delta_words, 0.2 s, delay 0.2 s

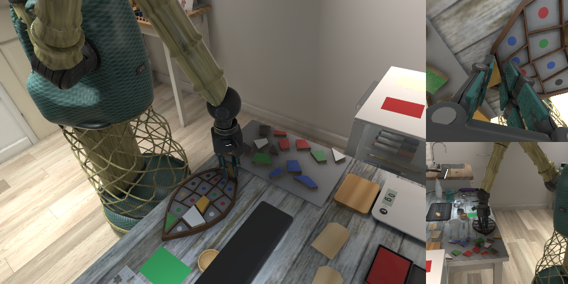R -10 615 586, 0 100 0, -99 0 -11, 20. Camera 668, -6 65 75, 100 10 0

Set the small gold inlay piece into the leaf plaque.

R right 1 down 11 close 6
